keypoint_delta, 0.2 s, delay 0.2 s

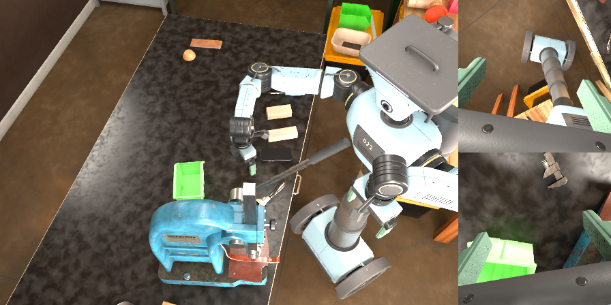R -33 1249 750, 4 100 -4, 46 -6 -88, 105. L 280 940 389, -2 100 0, -47 0 88, 105. Camera 1537, -6 84 53, 100 8 0

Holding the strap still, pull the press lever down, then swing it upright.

R511457497555518447520459455 L490564506489495492465501503
